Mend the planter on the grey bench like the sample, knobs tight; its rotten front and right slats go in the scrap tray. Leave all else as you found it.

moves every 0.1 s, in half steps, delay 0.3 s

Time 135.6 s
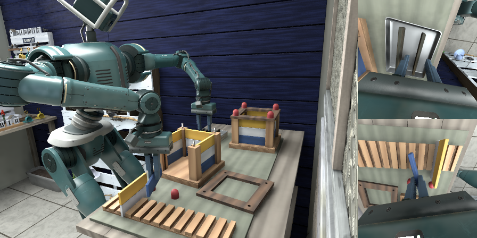C515 R480586417501600500401501514007e415512385 L528596549500600500415501553043e505516616

R538444594500418500500 L462514406500484500500
R536462586500424500500 L464524410500486500500
R526482566500442500500 L472530428500488502500
R518494544502462500500 L482530452498492500500
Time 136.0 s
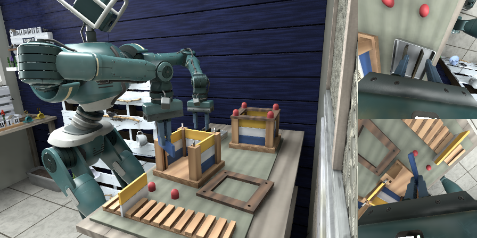C515 R489569438500600499412500453007e431503391 L523592534501600500411501545043e514514605

R508500522502482500500 L492518476498496500500
L498506492
hold
L500500500
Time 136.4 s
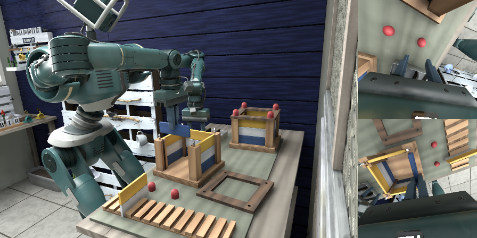C515 R495564453500600500441500419007e443501399 L517597518500600500407500537043e523517588

hold
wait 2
R500508500
R500516500500502500500
R500528500
